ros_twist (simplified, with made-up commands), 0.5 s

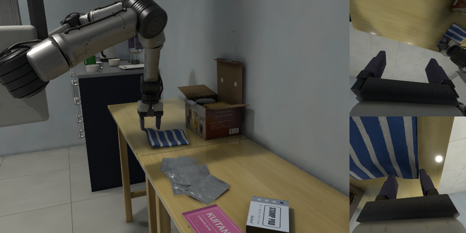R 464 31 42, -2 11 -99, -99 17 4, 53. L 506 286 347, 0 0 -100, 0 -100 0, 94. Camera 61 -1093 425, 40 87 -28, 91 -42 -3

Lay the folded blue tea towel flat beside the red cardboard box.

right_twist: {linear: {x: -0.003, y: 0.007, z: -0.008}, angular: {x: 0.00, y: -0.01, z: 0.00}}
right_gripper: {position: 0.093}
left_twist: {linear: {x: 0.000, y: 0.000, z: 0.000}, angular: {x: 0.00, y: 0.00, z: 0.00}}
left_gripper: {position: 0.094}
